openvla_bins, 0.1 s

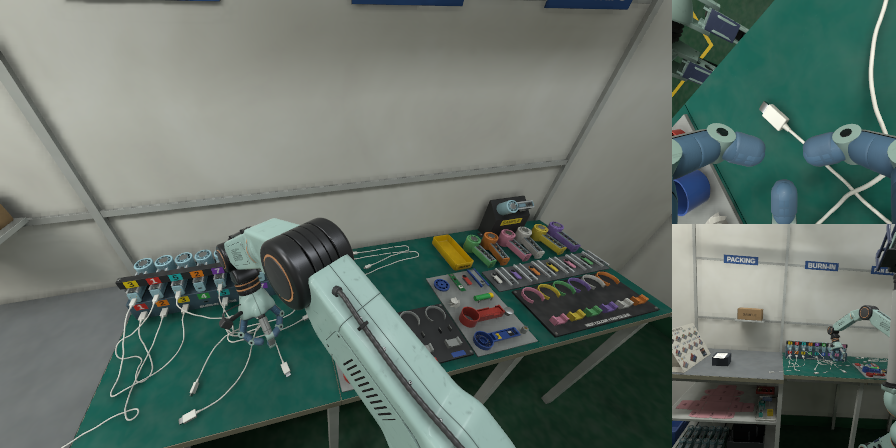R -173 311 683, 29 94 15, -47 0 89, 29, tips 0 -22 132, 19 11 132, -19 11 132. Base. Camera 731, 0 -81 -59

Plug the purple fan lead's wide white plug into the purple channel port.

130 131 129 128 128 128 46 128 130 127 126 126 127 130 127 127 128 128 128
